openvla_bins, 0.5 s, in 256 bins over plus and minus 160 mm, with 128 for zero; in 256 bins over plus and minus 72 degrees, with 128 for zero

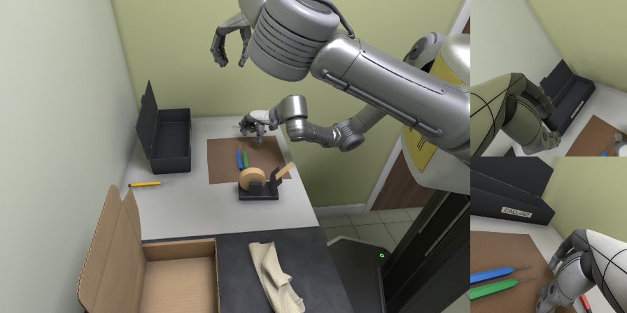R 53 -69 1046, -23 69 69, -71 -60 37, 16, tips 16 28 123, 17 73 124, 7 47 80, -11 44 71. L -6 -276 797, -1 76 64, 96 18 -20, 32, tips 15 -27 134, 25 -75 135, 6 -75 135, -11 -75 131. Base. Camera 1464, 1 -76 -65

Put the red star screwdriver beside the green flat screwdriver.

138 98 163 111 164 174 40 128 128 128 128 128 128 128 128 128 128 128 128 128 128 128 128 128 128 79 128 128 128 128 128 128 128 128 128 128 128 128 128 128 128
